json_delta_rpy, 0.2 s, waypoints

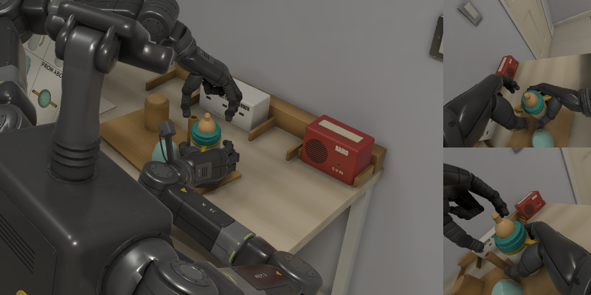R 483 209 78, 56 77 -30, 81 -59 0, 72, tips 15 3 125, 21 89 126, 4 89 125, -12 90 122, -28 92 108. L 478 205 166, 0 0 -100, -79 61 0, 68, tips 15 -5 125, 24 -88 126, 6 -88 125, -10 -40 66, -22 -39 60. Base. Camera -353 -722 957, 56 59 -57, 76 -65 7

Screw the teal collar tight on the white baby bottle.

{"right": {"position": {"x": 6.3, "y": 5.5, "z": 3.7}, "thumb": {"thumb_x": 0.4, "thumb_y": 0.0, "thumb_z": 0.0}, "index": {"index_x": -0.1, "index_y": -0.8, "index_z": 0.0}, "middle": {"middle_x": 0.0, "middle_y": 0.2, "middle_z": 0.0}, "ring": {"ring_x": 0.0, "ring_y": -0.2, "ring_z": 0.0}, "little": {"little_x": 0.0, "little_y": 0.0, "little_z": 0.2}}, "left": {"position": {"x": -0.1, "y": 0.1, "z": 0.1}, "grip": 0.70, "thumb": {"thumb_x": 0.2, "thumb_y": -0.3, "thumb_z": 0.0}, "index": {"index_x": 0.0, "index_y": 0.4, "index_z": 0.0}, "middle": {"middle_x": 0.0, "middle_y": -0.2, "middle_z": 0.0}, "ring": {"ring_x": -0.1, "ring_y": 0.0, "ring_z": -0.7}, "little": {"little_x": 0.6, "little_y": 0.0, "little_z": 0.2}}, "base": {"forward": 0.0, "left": 0.1, "turn_left": 0.0}}
